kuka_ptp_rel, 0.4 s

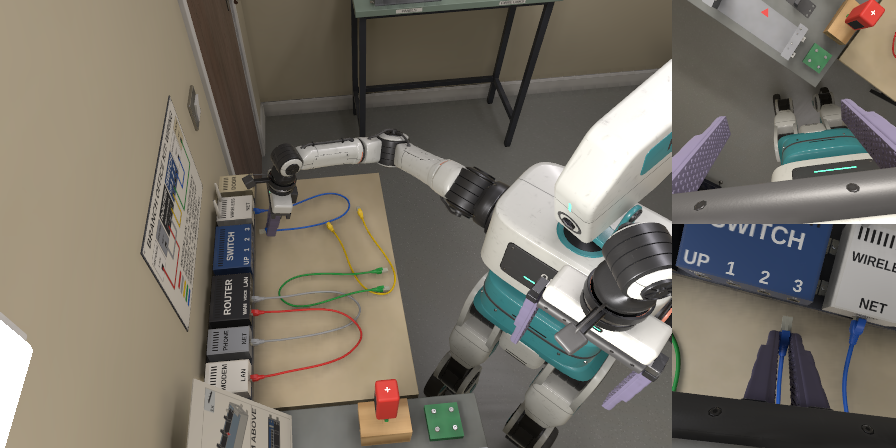R joints -40 61 61 98 65 -94 17, 296 -668 954, 23 -16 -96, -59 -81 0, 12. L joints 163 7 -130 62 -19 111 -139, 361 90 1377, 0 0 -100, 0 -100 0, 128. Torso joints 393. Base. Camera 764 76 2075, -42 -44 -79, -69 73 -4

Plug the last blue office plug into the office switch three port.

R: PTP_REL {A1 1.07, A2 2.03, A3 -2.80, A4 -3.39, A5 -0.10, A6 2.93, A7 -0.53}
R: GRIP(0.1)
L: PTP_REL {A1 0.04, A2 0.04, A3 0.00, A4 0.06, A5 0.00, A6 -0.01, A7 0.01}
